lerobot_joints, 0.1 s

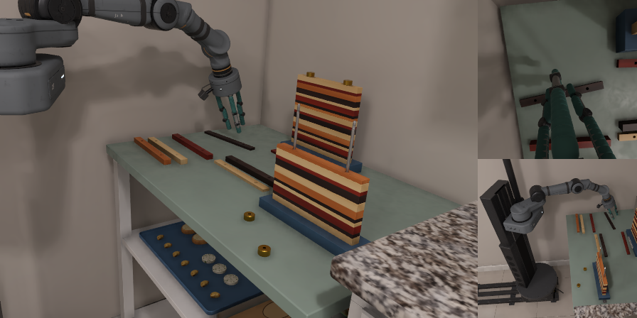R joints -58 25 83 38 -13 44 -36, 660 468 52, 32 19 -93, 83 -53 18, 43. Torso joints 839. Base. Camera 312 -924 442, 24 91 -34, 97 -23 5
{"j1.pos": -58.4, "j2.pos": 24.9, "j3.pos": 83.2, "j4.pos": 37.5, "j5.pos": -13.3, "j6.pos": 43.8, "j7.pos": -36.1, "grip.pos": 33, "t1.pos": 839.3, "forward.pos": 0.0, "left.pos": 0.0, "turn_left.pos": 0.0}

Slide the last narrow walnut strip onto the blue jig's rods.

{"j1.pos": -57.9, "j2.pos": 24.5, "j3.pos": 83.4, "j4.pos": 37.2, "j5.pos": -13.3, "j6.pos": 44.0, "j7.pos": -36.2, "grip.pos": 33, "t1.pos": 839.3, "forward.pos": -0.2, "left.pos": -0.1, "turn_left.pos": 0.0}
